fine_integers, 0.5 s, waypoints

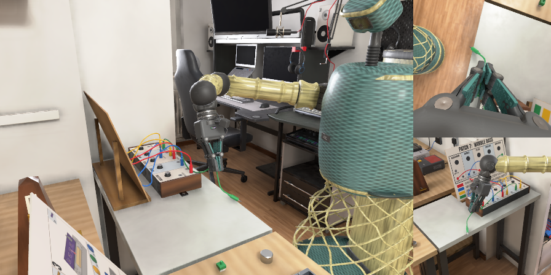R 688 201 99, -10 37 -92, 95 31 1, 2. Base. Camera 846 1029 471, -15 -94 -31, -99 16 -1
68796,20066,9947,-16510,-22787,-3439,192,0,0,0

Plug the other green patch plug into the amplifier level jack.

68605,18011,7533,-17744,-23680,-2755,55,-2,1,-3
